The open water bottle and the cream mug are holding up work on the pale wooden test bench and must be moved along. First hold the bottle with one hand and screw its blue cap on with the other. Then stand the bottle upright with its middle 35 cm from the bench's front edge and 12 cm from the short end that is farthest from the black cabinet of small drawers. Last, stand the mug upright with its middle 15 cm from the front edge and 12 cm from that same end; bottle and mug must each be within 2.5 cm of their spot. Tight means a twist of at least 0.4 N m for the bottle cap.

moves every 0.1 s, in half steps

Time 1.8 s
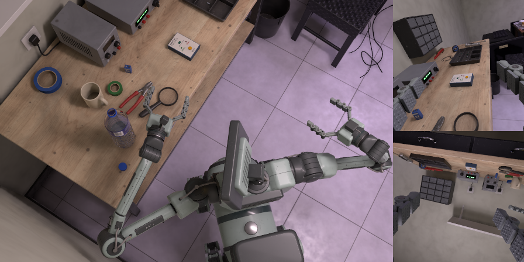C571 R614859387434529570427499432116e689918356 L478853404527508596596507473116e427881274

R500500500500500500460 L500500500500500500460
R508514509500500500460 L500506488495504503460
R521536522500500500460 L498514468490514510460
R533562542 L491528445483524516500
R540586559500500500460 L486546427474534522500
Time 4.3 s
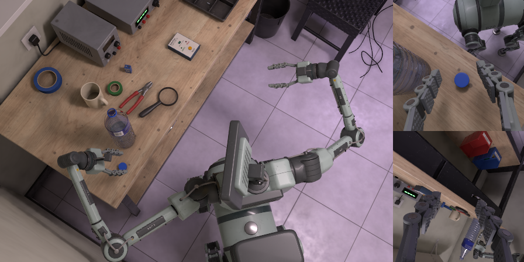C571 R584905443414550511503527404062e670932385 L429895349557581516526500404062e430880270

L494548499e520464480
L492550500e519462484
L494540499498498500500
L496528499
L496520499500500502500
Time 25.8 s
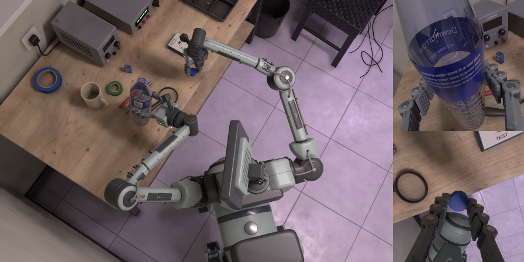C571 R501884442493600501592506538031e582852417 L451867403424534556563515577072e442826307

R546388483501494516500e556448487 L562496555492546510500e489508508
R541388482501494516500e548442476 L565496552492546510500e489510506
R535384479501494516500e537444470 L567496550492546512500
R532382477503494516500 L567498548492546512500
R528382476503494516500 L567498548492546512500
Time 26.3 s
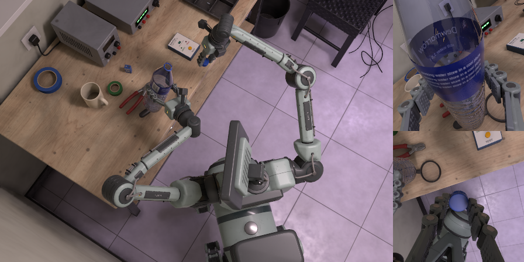C571 R512852436477597502588520544031e594837411 L469867418450533580587527542072e440829310

R524382475503494516500 L570498545490546512500
R520382476503494516500 L571496541492546512500
R518384476503494516500 L571496539492544512500
R512400477503496514500 L562496533494540511500
R507422482502496510500e475462448 L554498526494534509500
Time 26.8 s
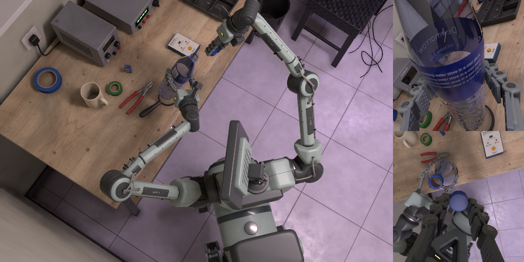C571 R518820430462593502581532549031e591825399 L488867429483537591593538502072e438831315

R496468489503498505500e495476473 L538498517497524507500
R489506494 L527496511499518504500
R492516500 L516496507
R496506501
L500496498500500502500
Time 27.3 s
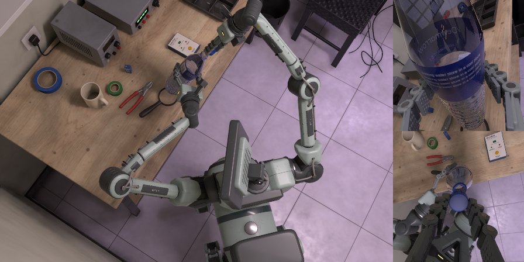C571 R516817428460592503580533550031e591823396 L494867432494538592591540489072e437831317

hold
L500498498501500504500
hold
R500502500
R492512500508504500500
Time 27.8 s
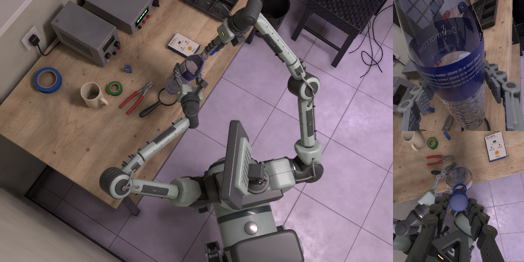C571 R516817428460592503580533550031e591823396 L494867432494538592591541489072e437831317

R486522501516506499500
R489522498516506497500
R491516498510504498500
R494512499
R498508500
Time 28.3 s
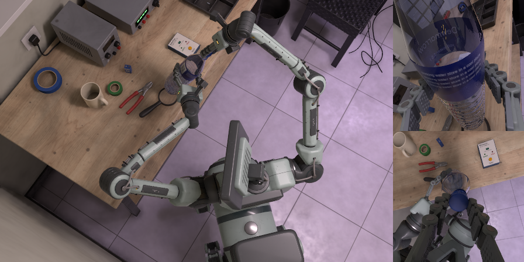C571 R513823428462591515583527550031e596824398 L494867432494538592591541489072e437831317

R500504502
R501500504
R501500506
R501502506
R498504502496500501500
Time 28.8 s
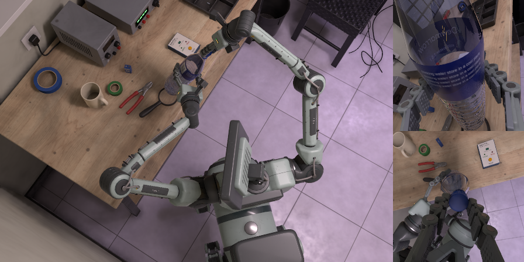C571 R513823429462591514582527550031e596824399 L494868432494539592591541489072e438830317

R498504500490496502500
R498506500484492503500
R498506500482492504500
hold
hold
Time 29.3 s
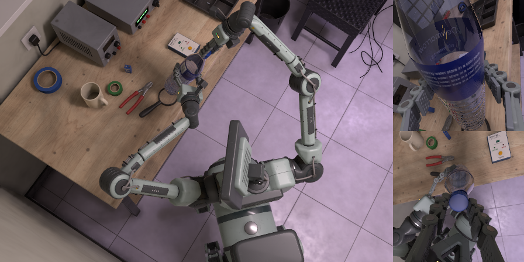C571 R512825430459591502579534550031e594827401 L494867432494538592591541489072e437831317

R500498498500500500500
hold
hold
R502500498498504498500
R500502498488524500500
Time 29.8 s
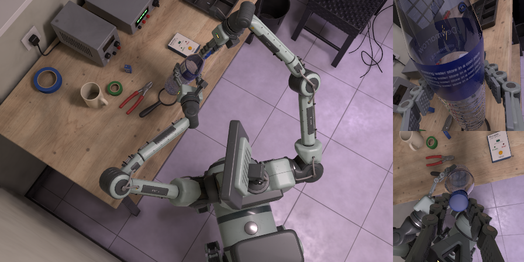C571 R512825430460592501580534549031e593826401 L494867432494538592591541489072e437831317

R500502498478548502500
R500502500470568502500
R500500500465578501500
R500500498464582501500
R500500498464584501500
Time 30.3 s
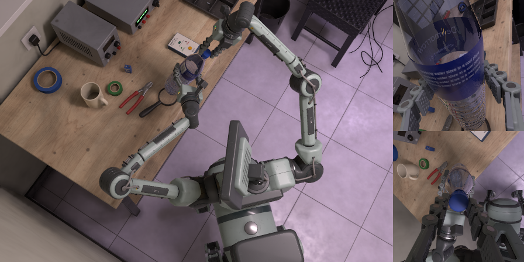C571 R512825430460591501590540481031e594826400 L494867432494538592591541489072e437831317

R500502498462584502500
R500502500462584504500
R500502500462584502500
R500502498462584502500
R499502496464584501500
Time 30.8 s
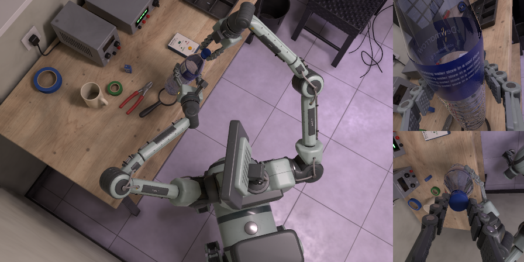C571 R512826430459591502542521412031e595824399 L494868432494538592590541489072e437831317

R500502498462584502500
R500502498462584502500
R500504498462584502500
R500502498462582502500
R500502498462582502500
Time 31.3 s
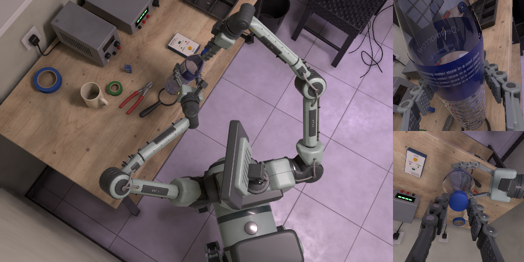C571 R512826430459591503464487408031e596822397 L494868432494538592590541489072e437831317

R500502498462584502500
R500502498462584502500
R500502498460584502500
R500502498460584504500
R499502496462582504500
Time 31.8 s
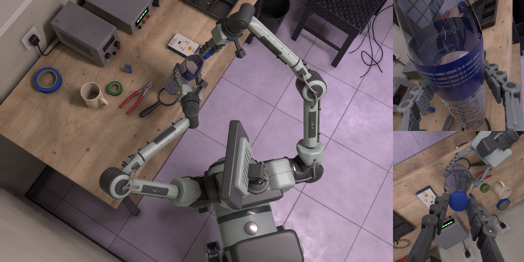C571 R512826430460591503412462472031e596820394 L494868432494538592590541489072e437831317

R499502496462582502500
R497502496462582502500
R498502498462584504500
R500502498462584504500
R500500498462582504500
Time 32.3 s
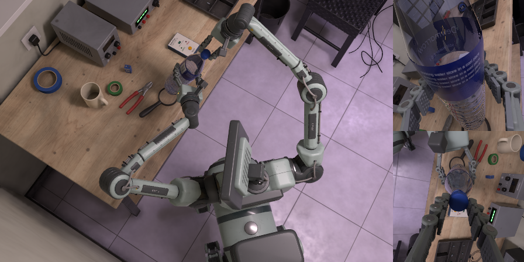C571 R512826430460592503425466556031e596818391 L494867432494538592590541489072e437831317

R498500498462584504500
R498502498462584504500
R498502498466574503500
R500500500470564502500
R500498500476552503500
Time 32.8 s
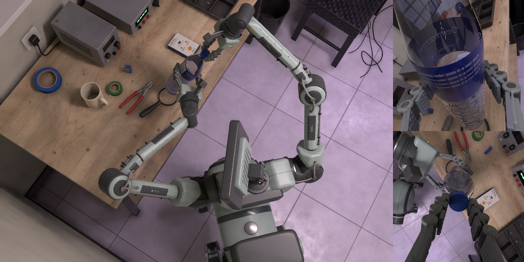C571 R512826430460592502481490598032e596817389 L494868432497540592591540486072e436832316

R500500500482542502500
R500500500488528500500 L500496498
R500500502494514499500
hold
hold
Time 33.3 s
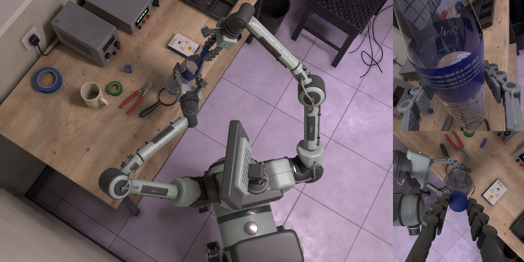C571 R512826430460592501500498600031e595816388 L494868432496540592591540486072e437831316

R502500500498506500535
hold
R500500500
hold
hold
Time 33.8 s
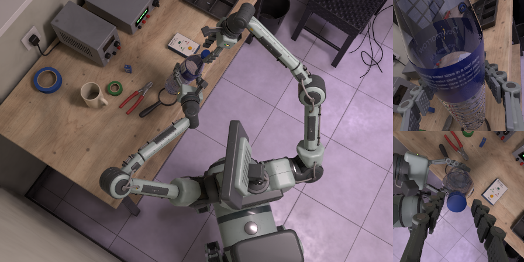C571 R512826430460592502502499600054e595816388 L494867432494538592591541489072e437831317

hold
hold
R508488498 L484496491500494500500
R518472498 L461492479502484500500
R535480501509504502500 L434486464505474497500
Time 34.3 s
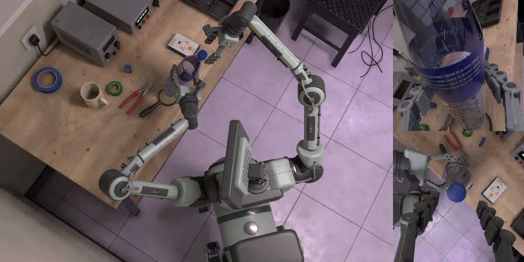C571 R514823430460592502502499600066e595816388 L490867430489538592591540494072e437832314

R556506507519508504500 L409484453509464494500
R572530512527512505500 L398484447509458494500
R573550516532514506500 L391484442509454494500
R564556512530514506500 L386484441511452494500
R553550508525510505500e589502458 L387486443511452494500
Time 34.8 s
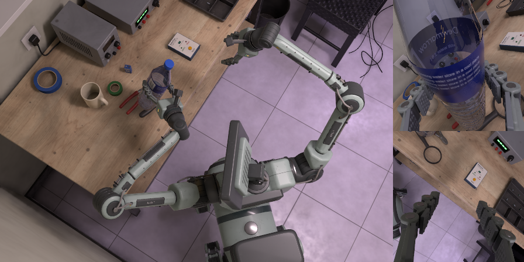C571 R531832433457585529514475596066e627813379 L461863415457532584589533533072e430843302

R540538506521508502500e562502465 L385488445509452492500
R530528506515506501500e544508483 L383490446509452492500
R519518504508504500500e528510496 L384494448509454494500
L382498452509454494500
L381500454509452492500
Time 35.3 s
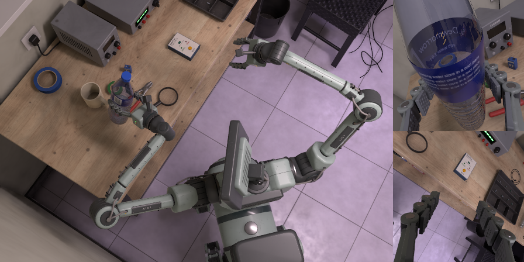C571 R538839435457580542520463591066e638815374 L429862401427530561568522570072e424857296

L379502457509452492500
R502500500500500500500 L382502458511452494500e487534505
L382504458511452494500e491522506
L380506461509454492500e506486499
L380506463509454492500e510470500
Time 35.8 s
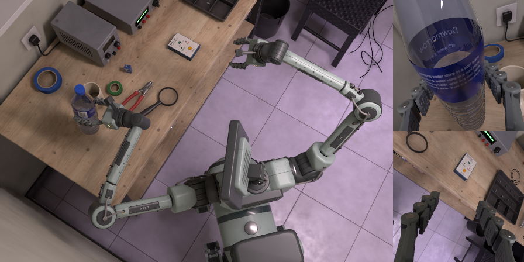C571 R538839435457580542520463591066e638814374 L395864390410533527532510594072e421864296

L387506465509456494500e506474511
R500500500 L396506470507460495500e502480520
L409506473507464495500
L424506476505470497500
L444514483504478497500
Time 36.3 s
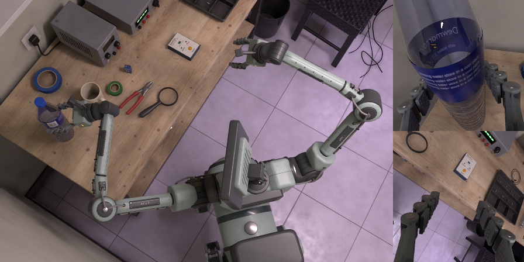C571 R538839435457580542520463591066e638814374 L368867382408538495496503600072e422859301

L465526491502488500500
L483532497502496500500
L496528501e498508498
L502516500500500500500e502496500
Le504492497
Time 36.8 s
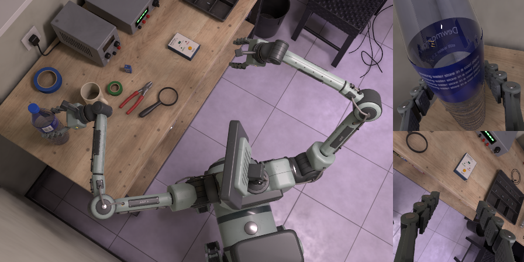C571 R538839435457580542520463591066e638814374 L363875381408539491491501600072e421861302

hold
hold
hold
hold
hold
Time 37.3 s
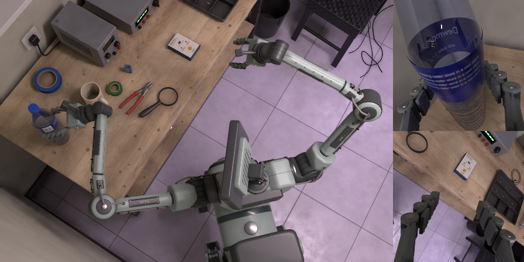C571 R538839435457580542520463591066e638815374 L363875381408539491491501600072e421860302

R502498500 L502494500
hold
hold
R502500500
hold
